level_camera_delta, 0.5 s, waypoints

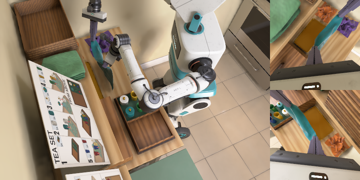R -226 968 898, -15 91 -39, -93 0 36, 1. L -140 967 704, -39 91 15, 36 0 93, 2. Base. Camera 1230, 2 87 49, 100 -3 0

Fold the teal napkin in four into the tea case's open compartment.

R532527515504500499499 L533528514499500496498 B500500500
